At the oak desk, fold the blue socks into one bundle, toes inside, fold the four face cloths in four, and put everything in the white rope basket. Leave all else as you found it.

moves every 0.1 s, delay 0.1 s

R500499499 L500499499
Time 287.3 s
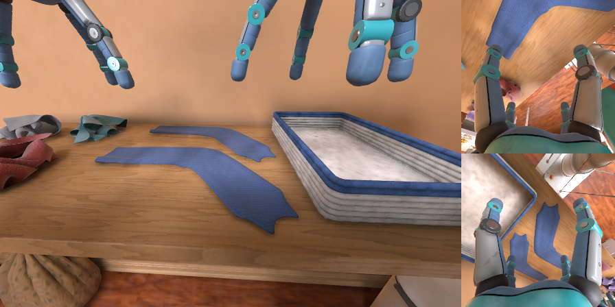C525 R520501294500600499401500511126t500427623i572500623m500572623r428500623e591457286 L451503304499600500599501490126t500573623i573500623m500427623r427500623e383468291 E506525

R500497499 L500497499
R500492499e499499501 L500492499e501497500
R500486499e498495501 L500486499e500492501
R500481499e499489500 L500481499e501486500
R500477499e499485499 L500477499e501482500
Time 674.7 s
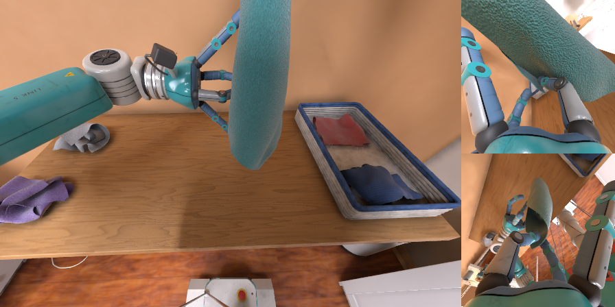C548 R506492310500600500486500401000t500495621i598500606m500509622r403500607e576434292 L502538320600509500500500400021t500508623i598500607m500475623r401500606e407531261 E500548

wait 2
Lt500491495m500509500
Lt500489494m500512499
Lt500491495m500513498
Lm500514496
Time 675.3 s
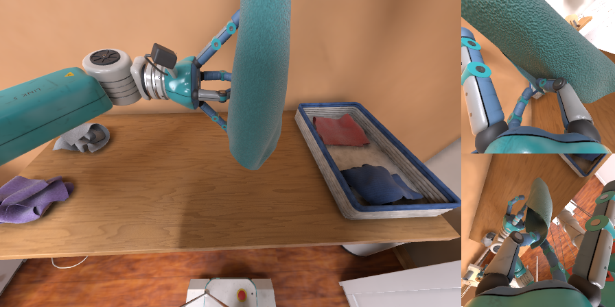C548 R506492310500600500486500401000t500495621i598500606m500509622r403500607e576434292 L502538320600509500500500400009t500502620i598500607m500480623r401500606e407531261 E500548

Lm500514495
Lm500514495
Lm500515494
Lm500515493
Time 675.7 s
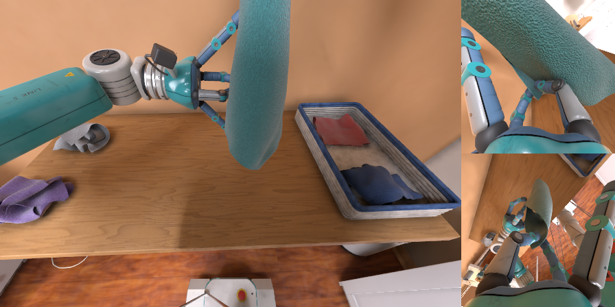C548 R506492310500600500486500401000t500495621i598500606m500509622r403500607e576434292 L502538320600509500500500400000t500501619i598500607m500487623r401500606e407531261 E500548

hold
hold
R500499499500503500500 L499498500
R501499498500506500500
R501499498500508500500 L497498500500500501500
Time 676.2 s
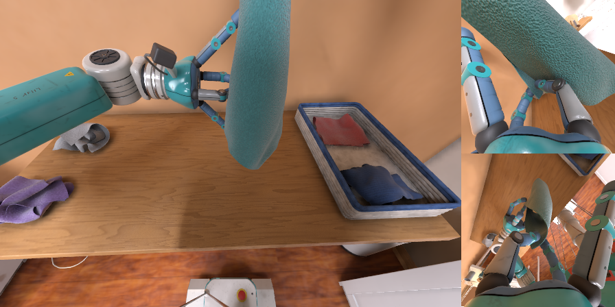C548 R506492310500600500482500402000t500495621i598500606m500509622r403500607e576434292 L502537320600509500500500400000t500502620i598500607m500488624r401500606e407531262 E500548

R502499499500510501500 L496499499500500502500
R502499499500513501500 L496498499500500502500
R502499498500514501500 L496498500500500502500
R502499498500515501500e502495498 L495498500500500502500
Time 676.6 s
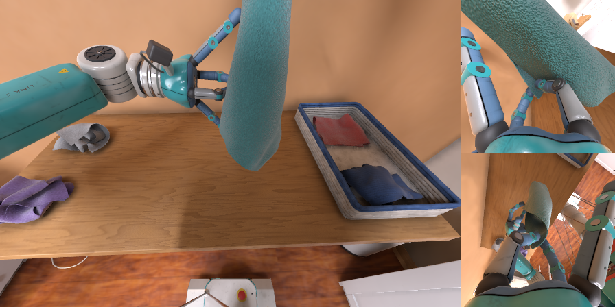C548 R507492310499600500467500406000t500495621i598500606m500509622r403500607e577433292 L501537320599512500500500400000t500502620i598500607m500488624r401500606e406530262 E500548

R502499498499515501500 L494498500500500502500
R502499498499515501500 L495497499501500502500
R502500498500515501500 L495498499500500502500
R502500498500515501500 L495498500500500502500
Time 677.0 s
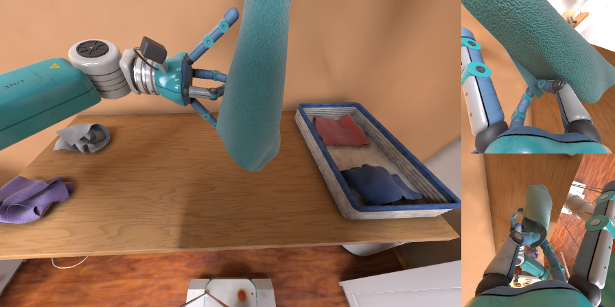C548 R508493309497600500446498416000t500495621i598500606m500509622r403500607e579432291 L498537321599515500500500400000t500502620i598500607m500488624r401500606e403529262 E500548

R502500498499515501500 L495497500500500502500
R503500498499515501500 L496497499500500502500
R503500498500515501500e503495497 L496498499500500502500
R503500498500515501500 L496498499500500502500
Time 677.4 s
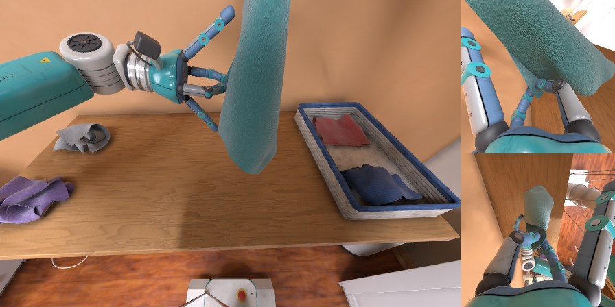C548 R509494309496600500429497430000t500495621i598500606m500509622r403500607e580432291 L496537321598518500500500400000t500502620i598500607m500488624r401500606e401528263 E500548

R502499498500514501500 L495497499500500502500
R502500499499514501500 L495497499500500502500
R503500499499515501500 L496498499500500502500
R503500498499515501500 L496498499500500503500
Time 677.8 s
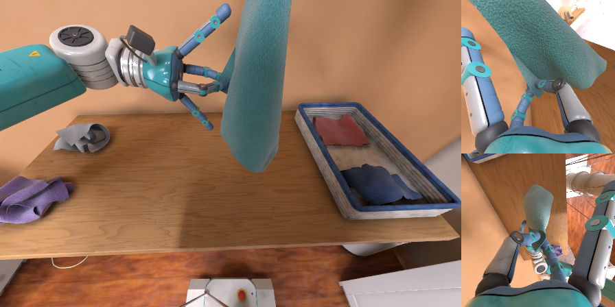C548 R510494309495600500415495448000t500495621i598500606m500509622r403500607e582430290 L494536321598521500500500400000t500502620i598500607m500488624r401500606e399526263 E500548

R502500498499515501500 L496497499500500503500
R502500498499515501500e502495497 L496497498501500503500
R503500498499515501500 L496497498500500503500
R503500498498515501500 L496497498500500503500
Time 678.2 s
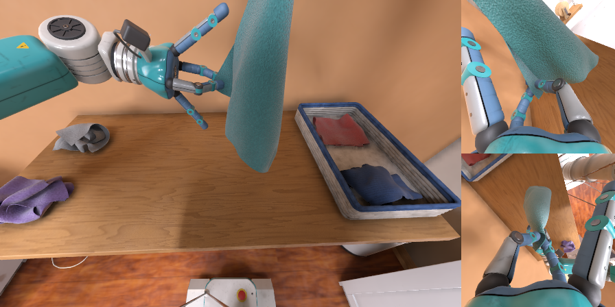C548 R511495308493600500405494469000t500495621i598500606m500509622r403500607e583429289 L492536321597525501500500400000t500502620i598500607m500488624r401500606e396524264 E500548

R503500498498514501500 L496497499500500503500
R503501498499514501500 L496497499500501503500
R503501498499515501500 L497497498500501504500
R503501498499515501500 L497497497500500504500
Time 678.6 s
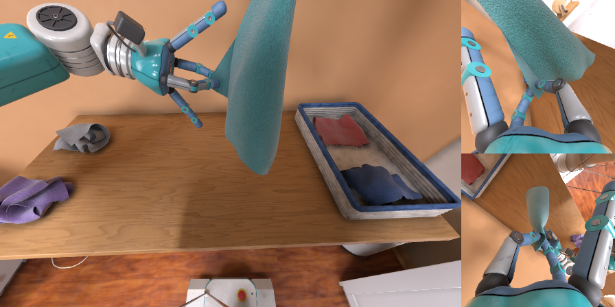C548 R512495308492600499401492491000t500495621i598500606m500509622r403500607e585428288 L491535321595530500500500400000t500502620i598500607m500488624r401500606e394522265 E500548

R503501498498515501500e503496497 L496497497500500503500
R502500498498515501500 L496497497500500503500
R502500498499513501500 L497496498500500503500
R502500498500508501500 L498497499
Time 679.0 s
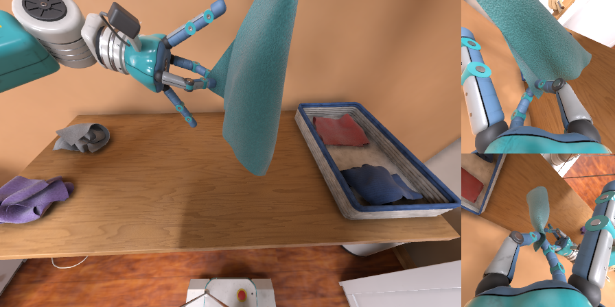C548 R513496308490599499401490514000t500495621i598500606m500509622r403500607e586427287 L489535320594535500500500400000t500502620i598500607m500488624r401500606e392520266 E500548

hold
hold
hold
hold
R500499499500501500500
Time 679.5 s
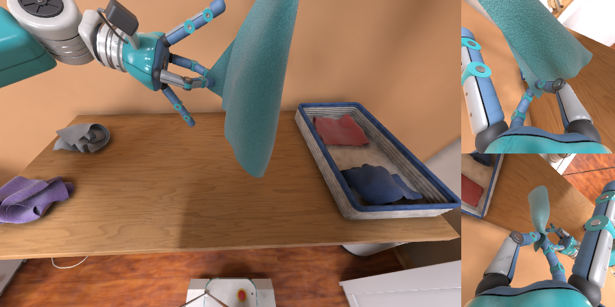C548 R514496307489599499402490518000t500495621i598500606m500509622r403500607e587426286 L489534320593536500500500400000t500502620i598500607m500488624r401500606e391519266 E500548

R502500498499506500500 L498498498501500502500
R503501498499512501500 L497497497501500503500
R503501498499515501500 L496496497500500503500
R503501498498515501500 L496496497500500503500
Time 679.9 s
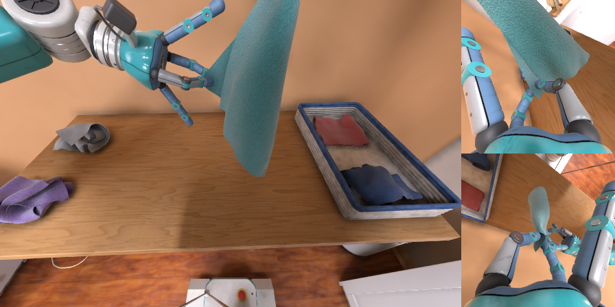C548 R514497307489599499404489527000t500495621i598500606m500509622r403500607e587426286 L488534319593538500500501400000t500502620i598500607m500488624r401500606e390518266 E500548

R503501497498515502500 L496496497500500503500
R504502497499515502500e504495496 L496496497500500503500
R504502498499515501500 L496496497500500504500
R503502497498515501500 L496496497500500505500
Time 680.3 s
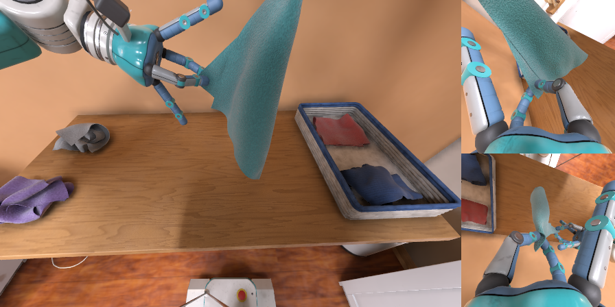C548 R516498307486599500413488549000t500495621i598500606m500509622r403500607e589425285 L486533319591542500500500400000t500502620i598500607m500488624r401500606e388516267 E500548

R503502497497514502500 L495496497500500506500
R504502497497514502500 L495495497500500507500
R505503497497515502500 L496495496500500507500
R504503496497514502500 L495495495500500507500
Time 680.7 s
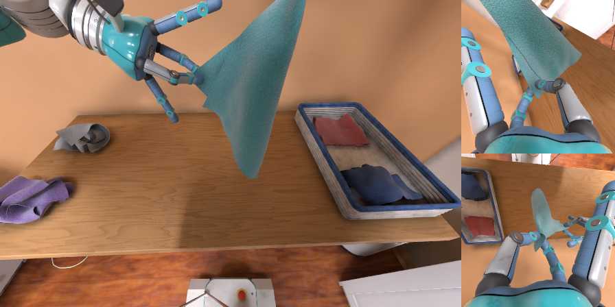C548 R517500306484599499427489567000t500495621i598500606m500509622r403500607e591425284 L484532318587550500500500400000t500502620i598500607m500488624r401500606e385511269 E500548

R504504495497514502500 L495494495500500507500
R504504495497515503500e505497496 L495494495500500507500
R505504496498514503500 L495494494500501507500
R505504496498514502500 L496494493500501507500
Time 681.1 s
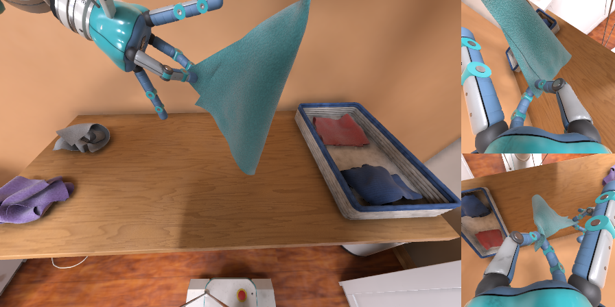C548 R519502304481598499444490582000t500495621i598500606m500509622r403500607e593424283 L482530316581559501501500400000t500502620i598500607m500488624r401500606e383506271 E500548

R504505495497515502500 L495493494500500508500
R504505495497514502500 L495493493500500508500
R505505495497514502500 L495493493500500507500e496485505
R505506495497514502500 L495493492500500507500
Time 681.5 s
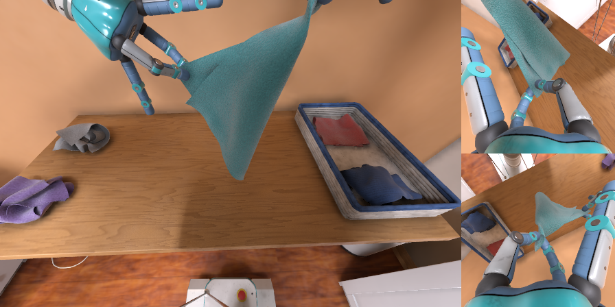C548 R521505303477597500466492594000t500495621i598500606m500509622r403500607e596424281 L479528313573569500500500400000t500502620i598500607m500488624r401500606e381499273 E500548

R505506496497513503500 L495492491500500508500
R506507496497512503500 L495491491500500510500
R506508496498510502500 L496489489500500512500
R505508495498507502500 L497488487500500514500
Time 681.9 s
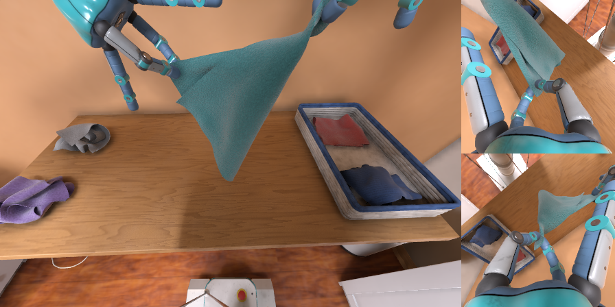C548 R523508301474596500483495598000t500495621i598500606m500509622r403500607e599424281 L477526310565576500500500400000t500502620i598500607m500488624r401500606e380494276 E500548

R506509496498506503500 L496487485500500515500
R506510496498506503500e505503498 L496486484500500515500
R506510496499505502500 L497486484500500514500
R505508496499504502500 L497487485500501512500
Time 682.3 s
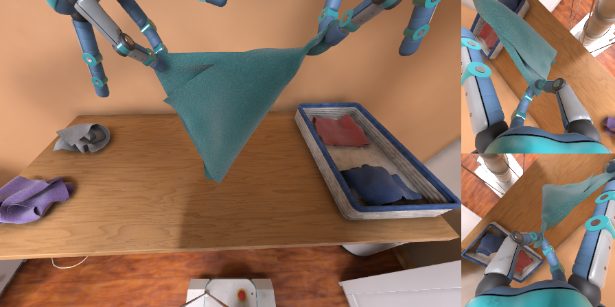C548 R525513300470595500494498600000t500495621i598500606m500509622r403500607e601426280 L475521305547588501501500400000t500502620i598500607m500488624r401500606e383485281 E500548

R504506497499504502500 L497489488500501509500
R503505498499503501500 L498492491500500507500
L498495495
hold
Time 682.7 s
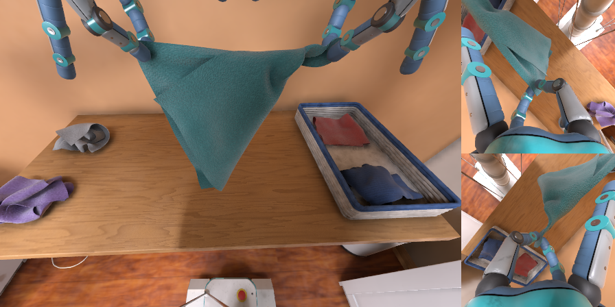C548 R527516299467595500499499600000t500495621i598500606m500509622r403500607e602427280 L474516300533594501500501400000t500502620i598500607m500488624r401500606e386478285 E500548

L499499499
hold
hold
hold
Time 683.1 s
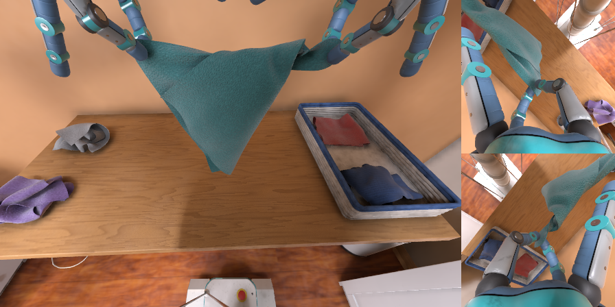C548 R527516299468595500500500600000t500495621i598500606m500509622r403500607e603427280 L473516299533595500500500400000t500502620i598500607m500488624r401500606e387478285 E500548

L501498499
R500498499 L501498498
hold
hold
